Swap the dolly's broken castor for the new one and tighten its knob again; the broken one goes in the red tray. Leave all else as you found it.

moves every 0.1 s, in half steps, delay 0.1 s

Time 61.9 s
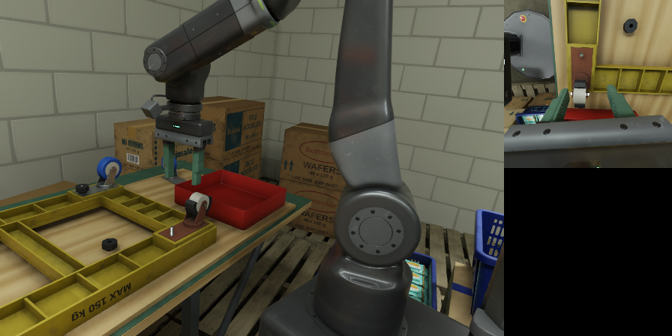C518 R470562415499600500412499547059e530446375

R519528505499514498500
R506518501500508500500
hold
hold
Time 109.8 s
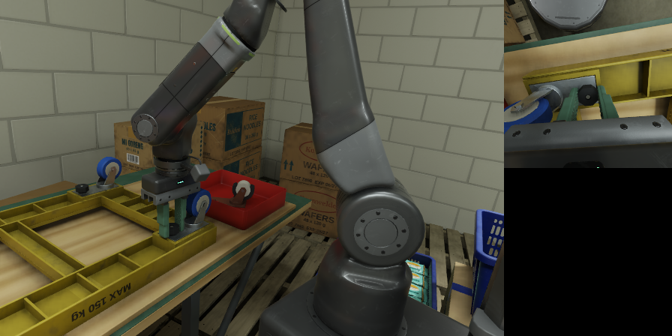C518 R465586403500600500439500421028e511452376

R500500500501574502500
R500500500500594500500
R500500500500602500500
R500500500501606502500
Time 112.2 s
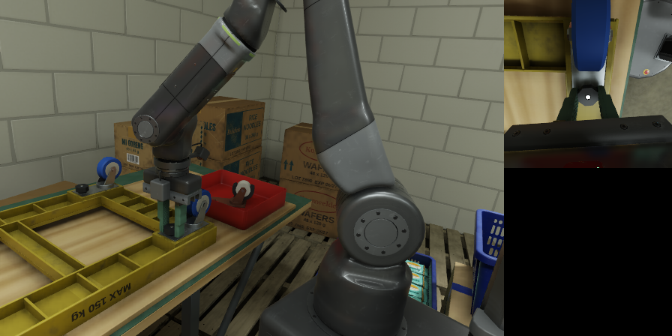C518 R465586403500600500584500445028e511452376

R500500500500604500500
R500500500500594500500
R500500500500578500511
R500500500500546500500
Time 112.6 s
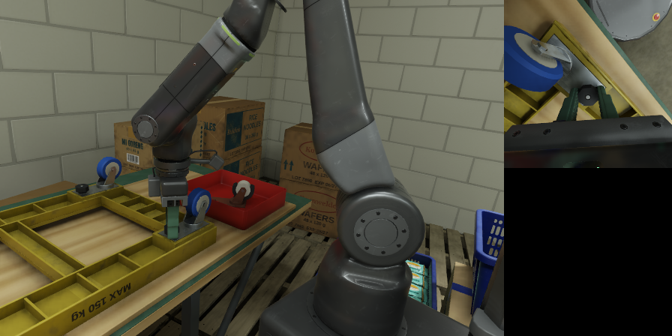C518 R465586403500600500524500403028e511452376

hold
hold
hold
hold
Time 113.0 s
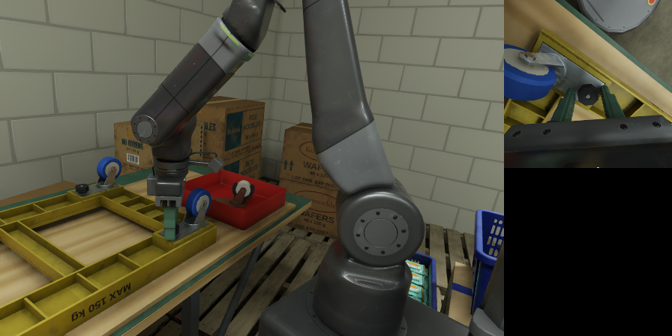C518 R465586403500600500511500401039e511452376

R502500499500494500500
R502500499500466500500
R503498500498436501500
R503498500498416501500
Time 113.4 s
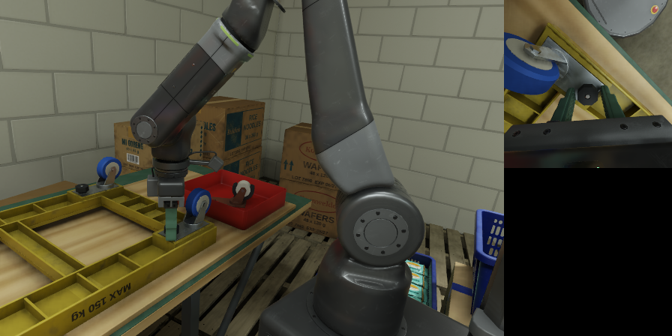C518 R465587403500600500529500404039e511452376

R503500500500404500500
R502500499500400500500
R500498500500402500500
R500498500500402500500
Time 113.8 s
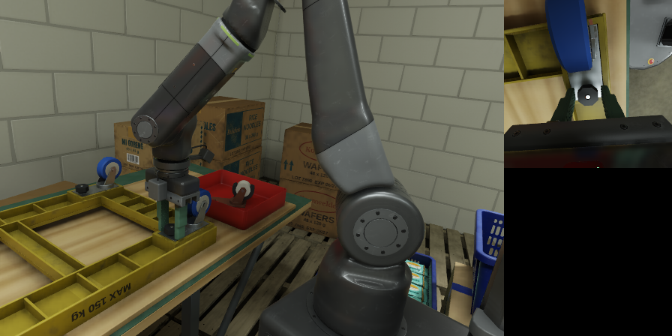C518 R465586403500600500585500448039e511452376

R502500499500400500500
R503500500500400500500
R503498500500402500500
R503498500500402500500
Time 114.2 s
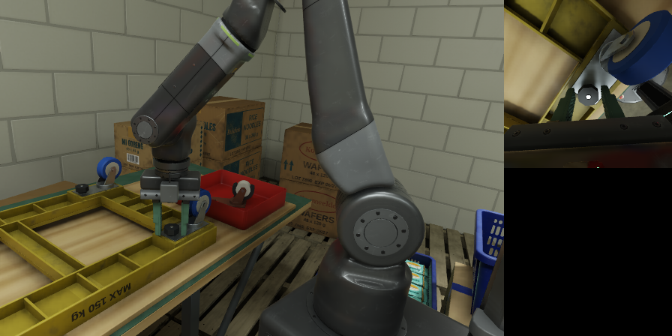C518 R465586403500600500598500521039e511452376

R502500499500400500500
R500500500500400500500
R501500502500400500500
R503498500500402500500
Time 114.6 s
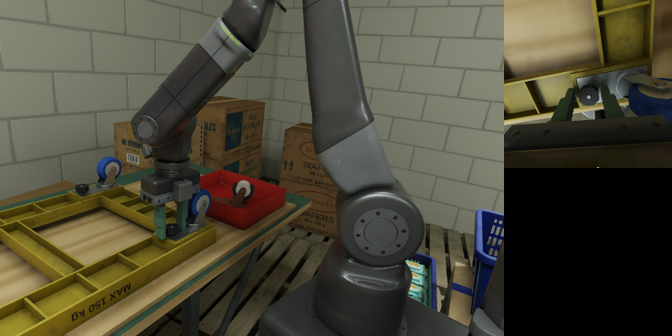C518 R465586403500600500556500583039e511452376

R502498499500402500500
R502498499500400500500
R501500502500400500500
R501500502500402500500
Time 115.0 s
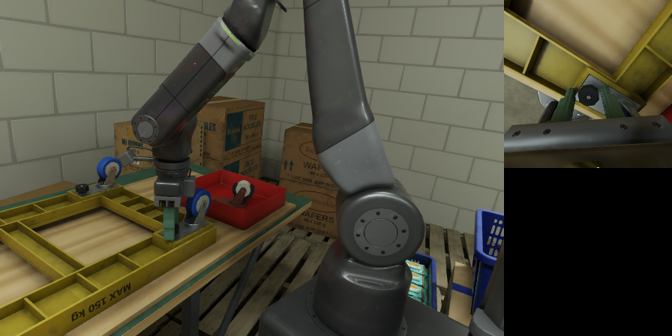C518 R465586403500600500484500599039e511452376

R502500499500404500500
R502498499500420500500
R503498500500442500500
R501500502500470500500
